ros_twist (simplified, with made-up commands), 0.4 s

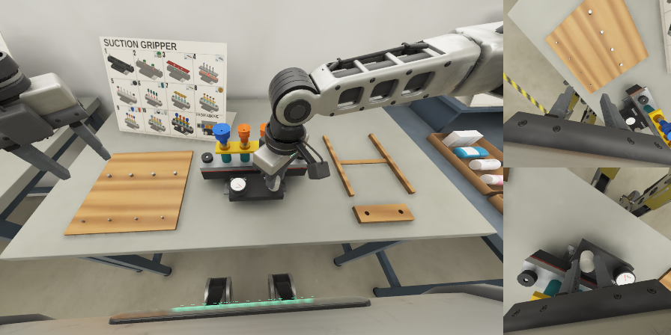R 337 -72 88, 2 0 -100, -67 74 -1, 25. L 313 272 204, 0 0 -100, 64 -77 0, 51. Base. Head -3 52. Camera 115 -4 422, 61 -3 -79, -5 -100 0

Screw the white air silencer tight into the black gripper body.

right_twist: {linear: {x: 0.000, y: 0.000, z: 0.000}, angular: {x: 0.03, y: 0.00, z: -1.91}}
right_gripper: {position: 0.016}
left_twist: {linear: {x: 0.000, y: 0.000, z: 0.000}, angular: {x: 0.00, y: 0.00, z: 0.00}}
left_gripper: {position: 0.051}
cmd_vel: {linear: {x: 0.000, y: 0.000}, angular: {z: 0.000}}
head: {pan: 0.00, tilt: 0.00}
